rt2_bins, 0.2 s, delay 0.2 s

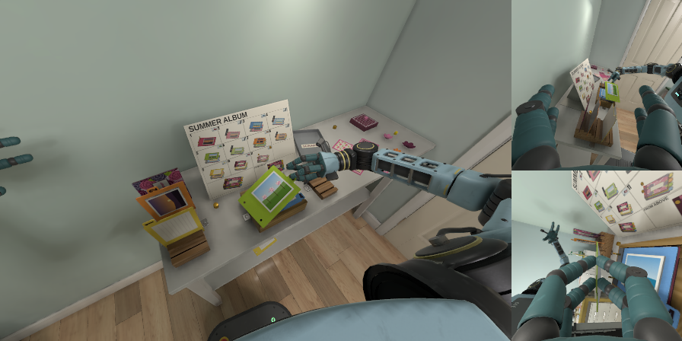R 438 -262 159, 22 96 -18, 24 -23 -94, 0, tips 19 -7 131, 19 6 131, -19 7 131, -19 -7 131. L 474 302 363, 22 -97 -15, -93 -25 26, 112, tips 19 66 131, 19 -66 131, -19 -66 131, -19 66 131. Base. Head -20 49. Camera 126 -27 590, 62 -23 -75, -34 -94 0

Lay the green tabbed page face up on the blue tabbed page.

0 132 113 118 143 144 108 255 128 128 128 128 128 128 128 128 128 128 128 128 128 128 128 128 128 128 0 128 128 128 128 128 128 128 128 128 128 128 128 128 128 128 128 128
